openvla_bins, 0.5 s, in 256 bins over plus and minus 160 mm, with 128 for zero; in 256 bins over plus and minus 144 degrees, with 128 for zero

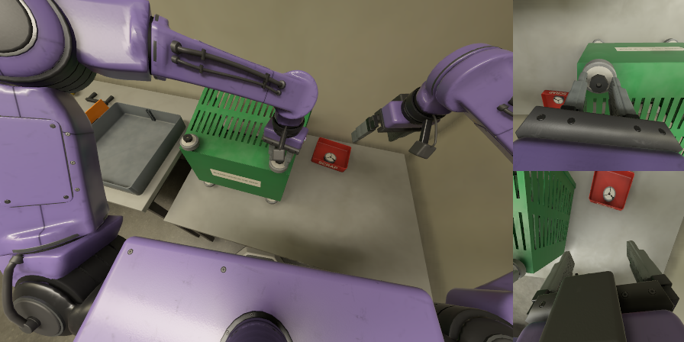R 318 -95 461, -1 20 98, 100 -3 1, 90. L 69 -38 500, 0 50 86, -89 -39 23, 37. Base. Head 9 60. Camera 745, 0 -51 -86

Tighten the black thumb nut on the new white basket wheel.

128 128 128 128 128 128 244 128 128 128 128 102 84 100 128 128 128 128 128
